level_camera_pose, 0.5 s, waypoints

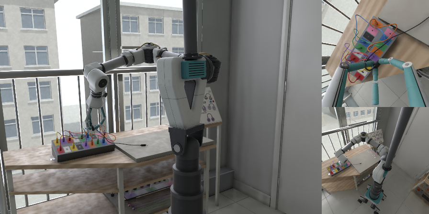R -369 360 1380, -26 89 38, 55 46 -70, 12, tips 0 -9 199, 16 8 200, -8 5 199. Base. Camera 533, 0 18 98, 100 1 0
R408590595474589538555546430012t500500500i500500500m500500500 B500500500

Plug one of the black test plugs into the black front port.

R393597595453580538539558428001t500508497i486493495m512492495
